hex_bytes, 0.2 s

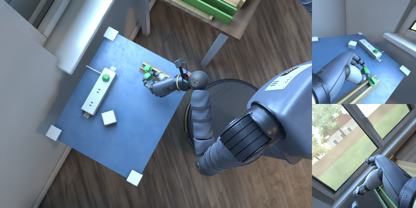R 259 882 568, -98 10 -18, -19 -13 97, 96, tips 15 -12 123, 21 106 124, 4 106 125, -13 107 122, -28 104 102. L -20 1134 225, -50 69 53, 73 0 68, 9, tips 15 -29 124, 16 -63 126, 7 -44 65, -10 -41 57, -21 -40 52. Base. Camera 1210, 1 99 10, 100 -1 0

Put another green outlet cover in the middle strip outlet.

8008008008008008000008008008008008008008008008008008008008008008008666E186A6AD7FC940FFF8008008008008008008008007EE7FB7F57F2800800800800800800
